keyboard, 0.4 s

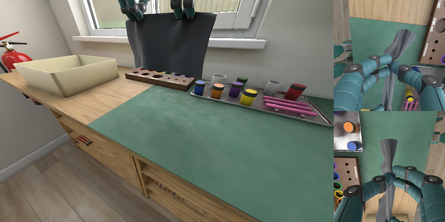R 40 -36 298, 0 100 0, -41 0 -91, 0, tips 0 -1 140, 12 13 144, -12 14 145. L -72 -37 351, 0 100 0, 43 0 90, 0, tips 0 9 142, 12 -4 145, -12 -5 144. Base. Head 25 35. Camera 211, 0 57 82, 100 0 0

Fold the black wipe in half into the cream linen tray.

R> r4 w1 q1 L> d1 r4 w2
